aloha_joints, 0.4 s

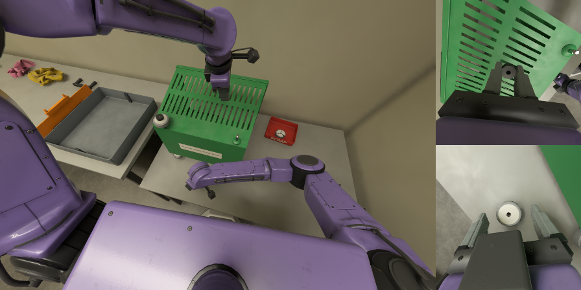R joints 59 4 78 101 -113 -83 70, 307 152 58, 17 28 -94, 86 -51 0, 85. L joints 159 0 28 98 1 -55 141, 526 53 399, 27 -11 -96, -96 -8 -26, 26. Torso joints 746. Base. Head 9 60. Camera 116 11 746, 50 8 -86, 16 -99 0
[2.772, -0.002, 0.483, 1.708, 0.011, -0.952, 2.463, 0.28, 1.034, 0.063, 1.364, 1.756, -1.971, -1.446, 1.221, 0.90, 0.746, 0.000, 0.000, 0.000, 0.162, 1.041]

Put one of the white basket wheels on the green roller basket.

[2.772, -0.002, 0.483, 1.708, 0.011, -0.952, 2.463, 0.00, 0.995, 0.056, 1.310, 1.697, -2.049, -1.364, 1.199, 0.80, 0.746, 0.000, 0.000, 0.000, 0.161, 1.041]
